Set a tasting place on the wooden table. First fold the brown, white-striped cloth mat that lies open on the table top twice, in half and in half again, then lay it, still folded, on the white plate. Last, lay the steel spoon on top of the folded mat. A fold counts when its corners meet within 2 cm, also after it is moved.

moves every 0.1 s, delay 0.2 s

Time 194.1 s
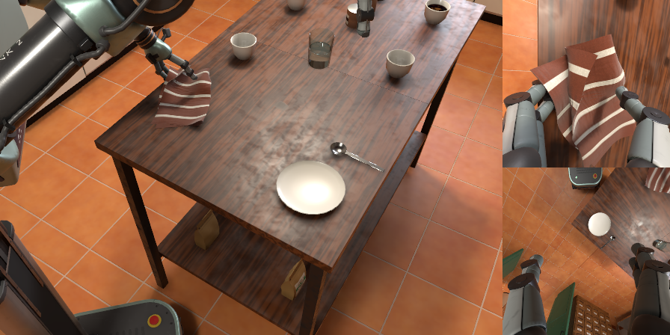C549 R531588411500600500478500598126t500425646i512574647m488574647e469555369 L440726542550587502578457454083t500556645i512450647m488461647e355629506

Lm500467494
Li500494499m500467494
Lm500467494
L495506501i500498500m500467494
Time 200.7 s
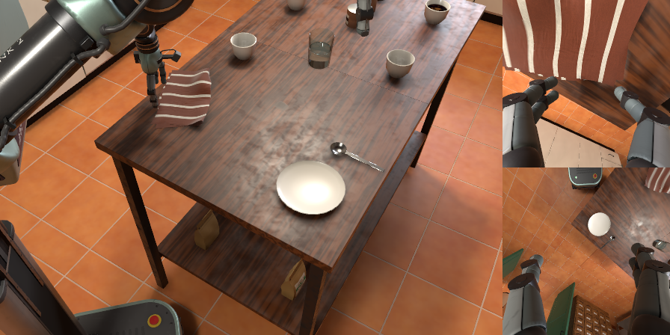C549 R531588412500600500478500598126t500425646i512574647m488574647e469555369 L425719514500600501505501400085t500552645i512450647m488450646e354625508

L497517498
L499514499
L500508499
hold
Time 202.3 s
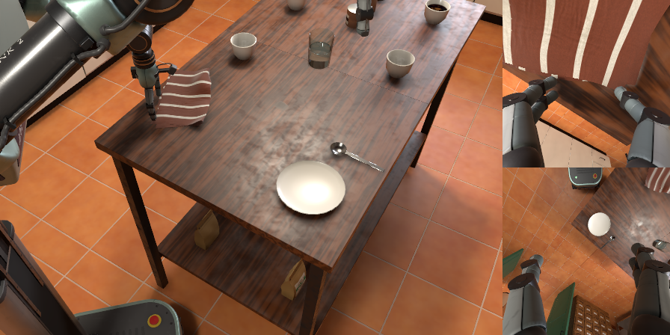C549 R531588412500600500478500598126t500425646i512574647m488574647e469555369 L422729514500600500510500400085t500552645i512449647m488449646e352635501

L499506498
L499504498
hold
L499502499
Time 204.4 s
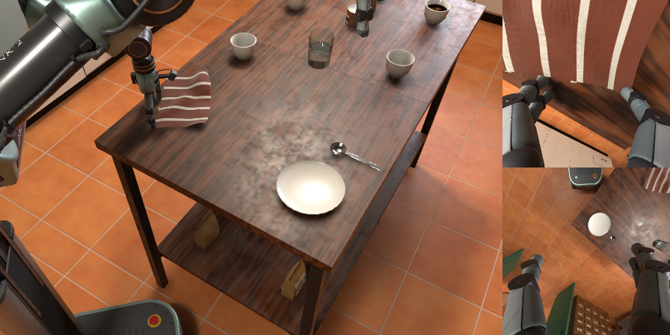C549 R531588411500600500478500598126t500425646i512574647m488574647e469555369 L423731511500600500508500400102t500560645i512438647m488444647e352638498

Lt500497501i500503501m500501500
L498502500
L498501500t500491501i500508501m500505500
L498499500t500485500i500513501m500510500
L498495500t500485500
L498490499t500490500
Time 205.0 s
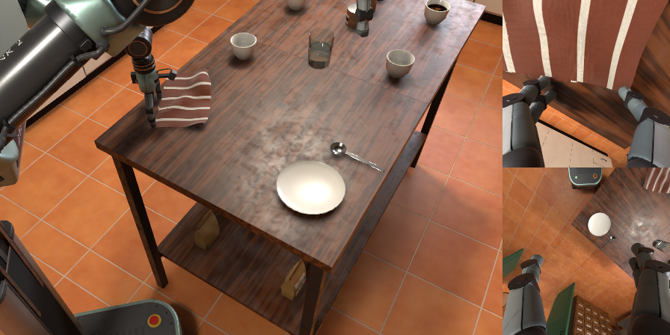C549 R531588411500600500478500598126t500425646i512574647m488574647e469555369 L423731511500600500508500400097t500557646i512440647m488447647e352638498

L499481499t500509499i500496499m500491499
L500473499t500513499
L506467500500502500500t500511499
L510471501500504500500m500496500
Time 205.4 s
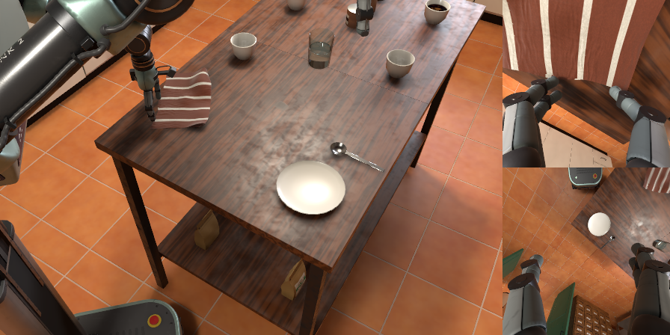C549 R531588412500600500478500598126t500425646i512574647m488574647e469555369 L422728511500600500508500400076t500545646i512451648m488454647e351633502

L508484500
L502495499
hold
hold
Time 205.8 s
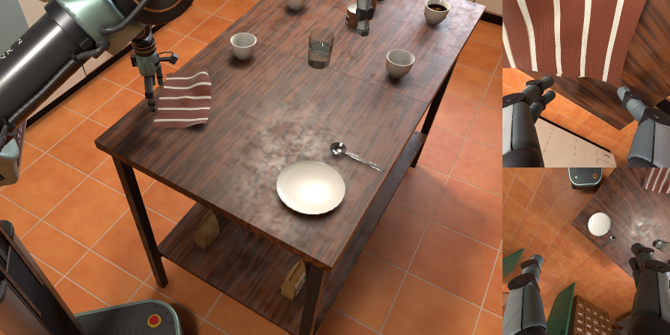C549 R531588412500600500478500598126t500425646i512574647m488574647e469555369 L425717512500600500504500400094t500556645i512445647m488445647e354623509

L495506496
L491513494t500506500i500494500m500494500
L490517492
L491515493500501499500
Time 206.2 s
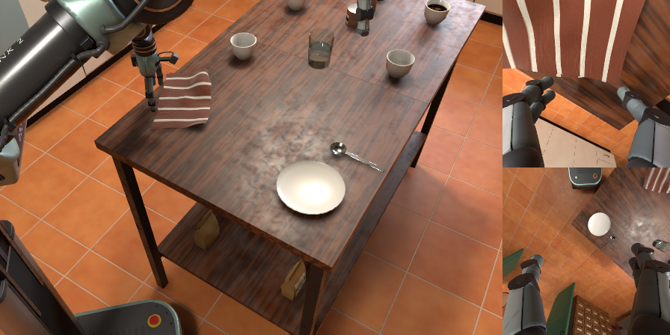C549 R531588412500600500478500598126t500425646i512574647m488574647e469555369 L425718511500600500504500400094t500556645i512445647m488445647e354624509

L494508496
L497503498500500500500i500499500
L499499499
hold
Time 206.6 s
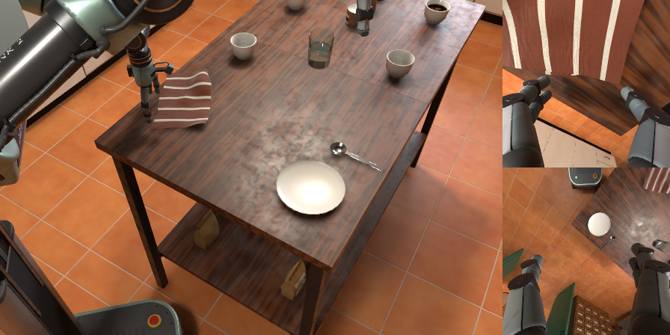C549 R531588412500600500478500598126t500425646i512574647m488574647e469555369 L422724509501600500504500400105t500562645i512440647m488439647e351629504

L499499499
L499503499
L499508499
L499511499
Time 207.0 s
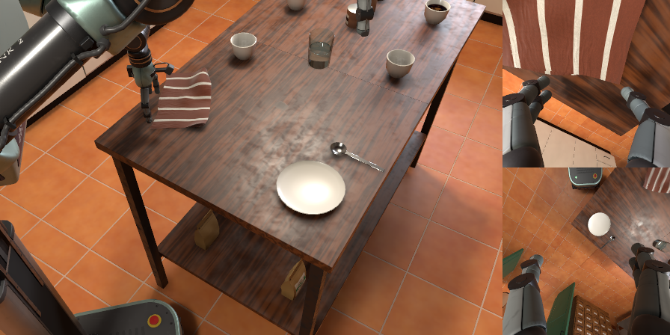C549 R531588412500600500478500598126t500425646i512574647m488574647e469555369 L422725509500600500504500400106t500562645i512439647m488439647e351629504

L499512500
L499511500
L499509499
L499505499
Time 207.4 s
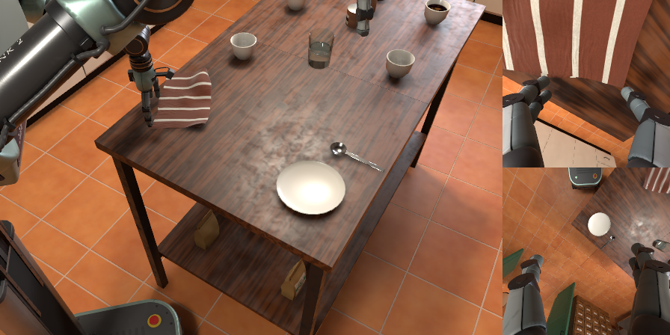C549 R531588412500600500478500598126t500425646i512574647m488574647e469555369 L422729509500600500504500400106t500562645i512439647m488439647e351635500

hold
L500501499500498500500
L500501499500497500500
L501501499500496500500
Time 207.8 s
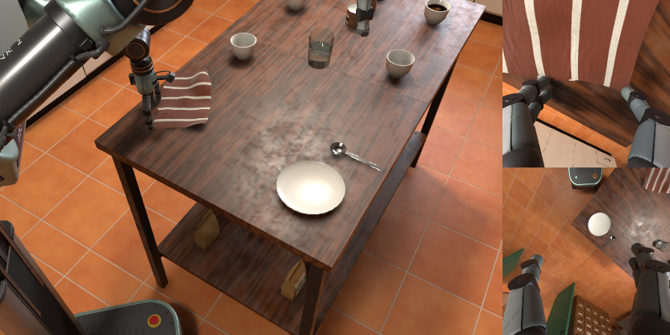C549 R531588411500600500478500598126t500425646i512574647m488574647e469555369 L422731509500600500504500400106t500562645i512439647m488439647e351638498

L501501499500495500500
L501501499500495500500
L501501499500496501500
L500501499500497501500t500500501
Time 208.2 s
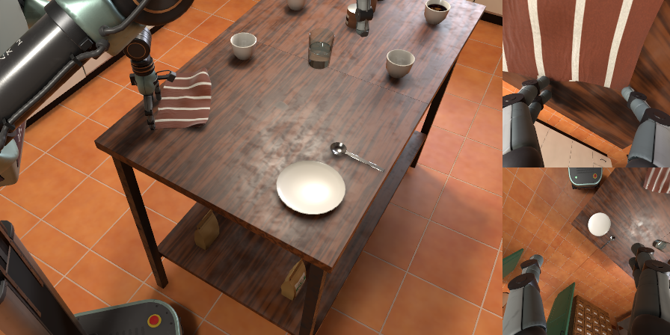C549 R531588411500600500478500598126t500425646i512574647m488574647e469555369 L423731509501600500510500400107t500563645i512439647m488439647e351638497

hold
L499499499
L499496499
L499490499
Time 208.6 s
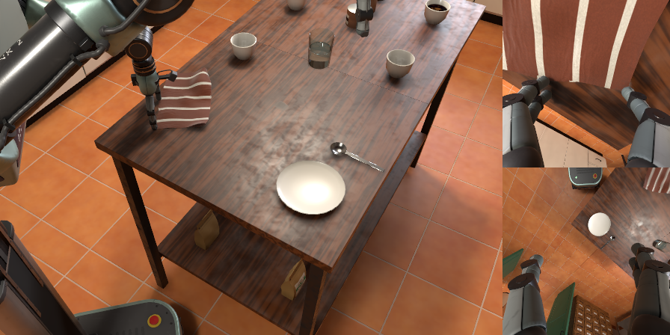C549 R531588411500600500478500598126t500425646i512574647m488574647e469555369 L423731509500600500512500401107t500563646i512438646m488439647e352639497

L499483499
L499478499
L499476499
L499478499
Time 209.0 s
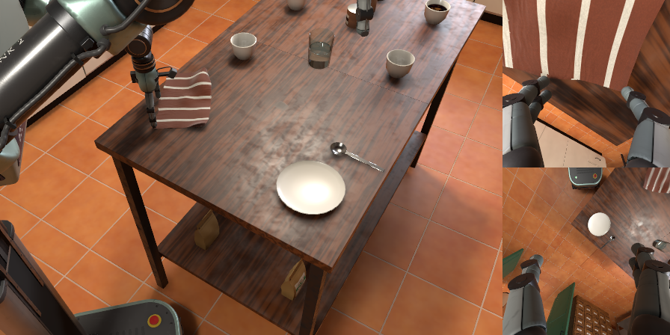C549 R531588412500600500478500598126t500425646i512574647m488574647e469555369 L423728509500600500513500401107t500563646i512439647m488439647e351635500

L499483499t500500499
L499490499
hold
hold
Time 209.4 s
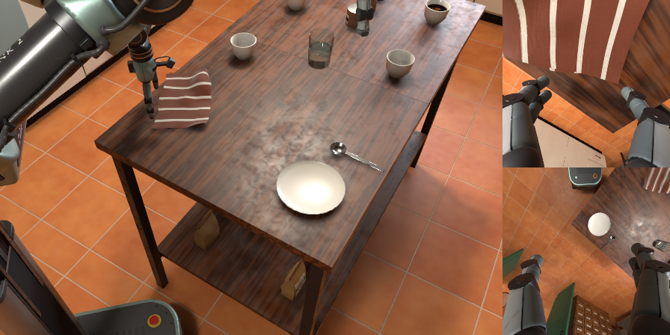C549 R531588412500600500478500598126t500425646i512574647m488574647e469555369 L423720509500600500513500401106t500563646i512439647m488439647e352624508

hold
L500498499500504500500t500495500i500505500m500504500
L501498501500509500500
L502498502500514500500t500495500i500505500m500505500
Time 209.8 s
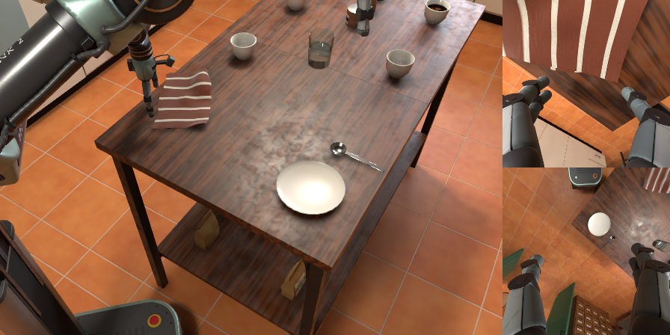C549 R531588412500600500478500598126t500425646i512574647m488574647e469555369 L423719509500600500513500401107t500563645i512439647m488439647e353623509

L502498503500517500500t500499501i500501500m500501500
L502498503500519500500t500494502i500505501m500505501
L502498503500520499500t500501500i500501500m500501500
L503497503500520499500t500495500i500506500m500506500
